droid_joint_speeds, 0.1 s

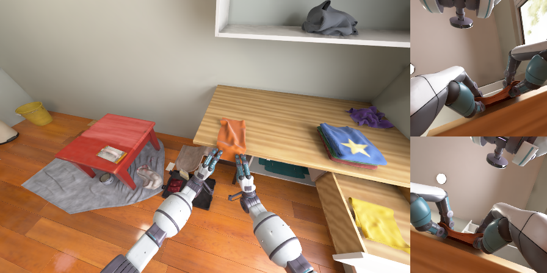R joints 26 22 -24 87 19 76 -19, 621 -168 791, 90 15 41, -43 11 90, 0, tips 21 47 154, 30 63 155, 6 61 154. L joints 40 10 -35 74 4 75 1, 654 -67 791, 72 -57 40, 42 -10 -90, 0, tips 23 -45 154, 32 -62 155, 5 -57 153. Torso joints 401. Base. Head 0 46. Camera 228 0 1353, 69 0 -72, 0 -100 0

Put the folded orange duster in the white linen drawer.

[-0.19, 0.06, 0.08, 0.44, 0.17, -0.50, -0.06, 1.00, 0.000, 0.000, 0.000, 0.000, 0.000, 0.000, 0.000, 0.000, 0.000, -0.16, 0.10, 0.04, 0.47, 0.09, -0.53, 0.04, 1.00, 0.000, 0.000, 0.000, 0.000, 0.000, 0.000, 0.000, 0.000, 0.000, 0.000, 0.000, 0.000, 0.00, 0.00, 0.00]
